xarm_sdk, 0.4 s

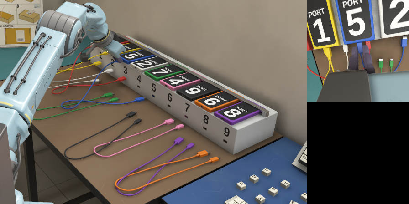R 819 -199 102, 37 -43 -83, -77 -64 -1, 11. Base. Camera -580 -296 679, 88 -3 -47, 0 -100 6
arm.set_servo_cartesian([819.2, -198.6, 101.9, -179.1, -34.3, -50.9])
arm.set_gripper_position(129)
base.move(0.0, 0.0, 0.0)

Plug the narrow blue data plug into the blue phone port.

arm.set_servo_cartesian([820.7, -206.7, 100.8, -180.0, -35.0, -50.9])
arm.set_gripper_position(0)
base.move(0.0, -0.1, -0.1)
